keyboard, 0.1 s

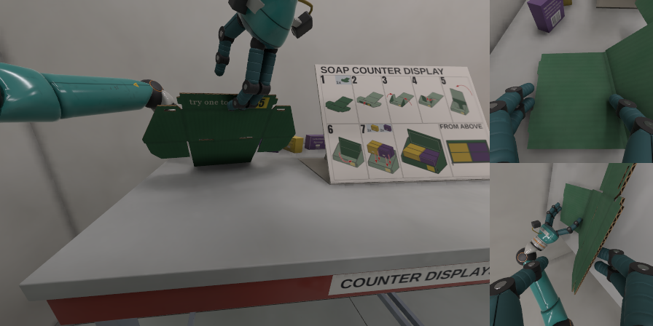R -27 -39 315, -46 68 58, 41 74 -54, 66, tips 0 -42 146, 12 40 146, -12 41 146. L -101 137 522, 65 73 19, 19 9 -98, 108, tips 0 64 145, 12 -60 147, -12 -62 147. Base. Head 7 19. Camera 161, 0 32 95, 100 0 0

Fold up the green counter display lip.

R> f1 s1 x1 index 0 1 0 L> z11
